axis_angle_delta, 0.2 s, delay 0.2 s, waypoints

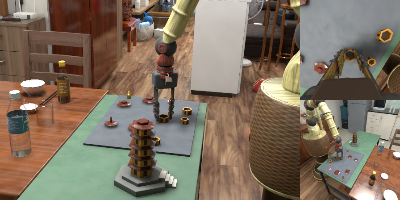R 533 -87 39, 0 0 -100, -93 -36 0, 40. Base. Camera 337 1301 649, 17 -92 -37, -98 -19 2

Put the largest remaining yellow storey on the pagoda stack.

position: 0.4 3.1 4.0; rotation: 0.45 0.89 -0.08 0.3; gripper: 3.3
base: 0.0 0.0 0.0
